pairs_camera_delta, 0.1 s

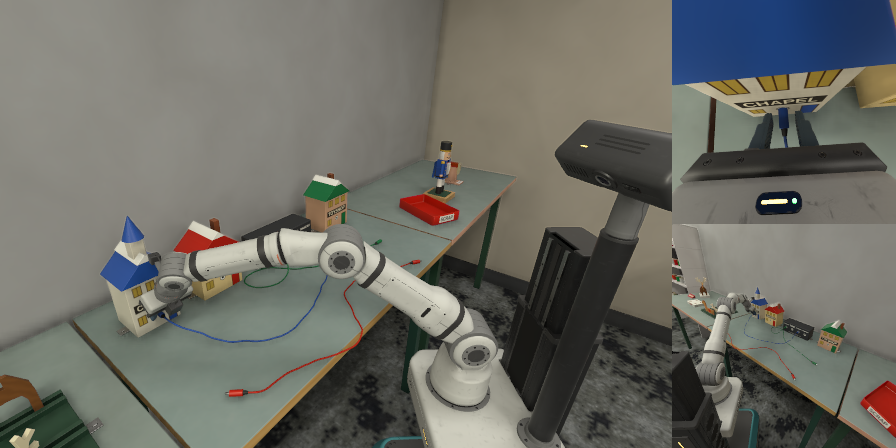R -467 233 933, -49 57 66, 61 -32 73, 32. Base. Camera 673, 2 -91 -42

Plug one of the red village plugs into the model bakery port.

position x=+7 y=-3 z=-9 rotation rx=+0.1 ry=+0.2 rz=-0.5 | base forward=+0 left=+0 turn_left=+0.0
